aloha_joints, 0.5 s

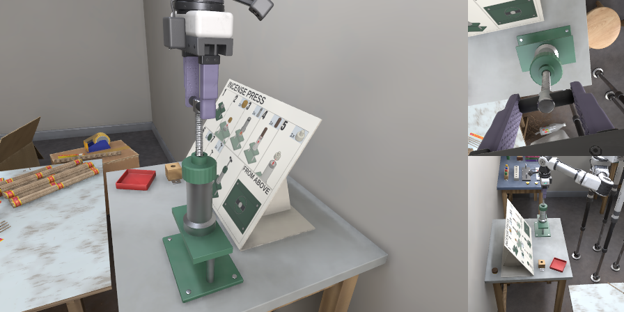R joints -57 101 73 108 -106 -103 148, 689 14 1085, 0 0 -100, -38 -93 0, 55. Torso joints 662. Base. Camera 412 -289 1192, 70 58 -42, 66 -75 5
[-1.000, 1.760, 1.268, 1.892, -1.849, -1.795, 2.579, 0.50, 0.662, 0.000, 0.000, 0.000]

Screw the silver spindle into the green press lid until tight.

[-1.000, 1.758, 1.268, 1.891, -1.848, -1.795, 2.580, 0.62, 0.662, 0.000, 0.000, 0.000]
